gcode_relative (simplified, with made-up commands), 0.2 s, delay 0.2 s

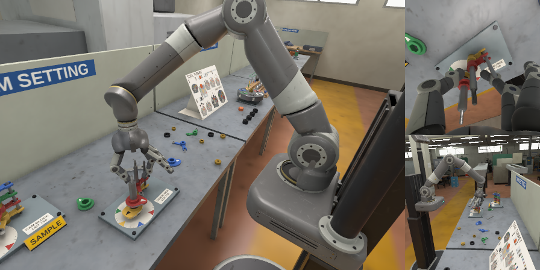R 531 233 963, -14 3 -99, -51 -86 5, 34, tips 0 -30 175, 30 113 166, 0 28 178, -30 115 164. Base. Camera 37 608 1482, 47 -73 -50, -81 -58 9

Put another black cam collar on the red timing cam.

G91 G1 X0.7 Y-9.6 Z40.4 A-0.4 B-0.3 C0.5 S46.9
M100 (thumb) 0.0 -1.5 0.0
M100 (index) 0.0 0.8 -1.5
M100 (middle) 0.0 1.1 0.0
